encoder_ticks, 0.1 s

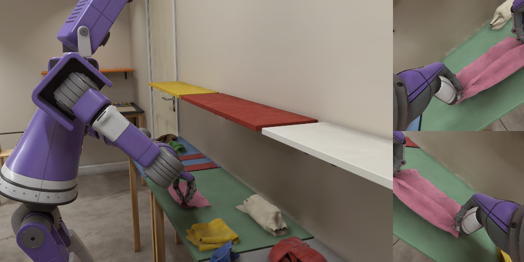R joints 63 20 -90 105 6 -83 87, 403 38 40, 4 0 -100, 100 7 4, 0, tips 16 41 123, 21 56 125, 4 55 124, -13 51 122. L joints 15 54 -29 117 16 -53 46, 401 253 40, 4 0 -100, -100 5 -4, 0, tips 16 -42 122, 21 -56 124, 4 -57 125, -13 -53 122. Torso joints 491. Base. Camera 17 -1287 605, 31 93 -22, 95 -32 -2
2766,2270,1020,3242,2119,1104,3035,0,16,41,123,21,56,125,4,55,124,-13,51,122,2219,2658,1718,3380,2226,1440,2575,0,16,-42,122,21,-56,124,4,-57,125,-13,-53,122,491,0,0,2048

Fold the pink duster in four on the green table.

2749,2270,1015,3245,2111,1104,3042,0,16,47,121,21,50,123,4,54,124,-13,51,122,2195,2661,1718,3382,2217,1450,2583,0,16,-45,121,21,-53,123,4,-56,124,-13,-53,122,491,0,0,2048
